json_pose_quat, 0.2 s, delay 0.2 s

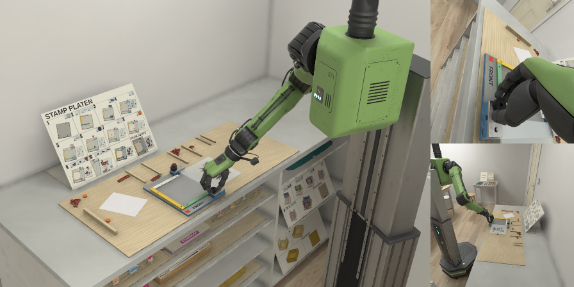R 242 -430 52, 4 -17 -98, 100 3 4, 21, tips 15 28 125, 24 63 126, 6 65 126, -10 40 66. Base. Camera 803 946 1067, -33 -81 -49, -93 37 2
{"arm": {"position": [0.242, -0.430, 0.052], "rotation": [0.077, 0.695, 0.713, -0.047], "gripper": 0.021, "thumb": [0.015, 0.028, 0.125], "index": [0.024, 0.063, 0.126], "middle": [0.006, 0.065, 0.126], "ring": [-0.010, 0.040, 0.066]}, "base": [0.000, 0.000, 0.000]}

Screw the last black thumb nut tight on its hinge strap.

{"arm": {"position": [0.241, -0.431, 0.052], "rotation": [0.027, 0.781, 0.624, -0.017], "gripper": 0.003, "thumb": [0.017, 0.045, 0.120], "index": [0.023, 0.054, 0.123], "middle": [0.006, 0.056, 0.122], "ring": [-0.010, 0.040, 0.063]}, "base": [0.000, 0.000, -0.001]}
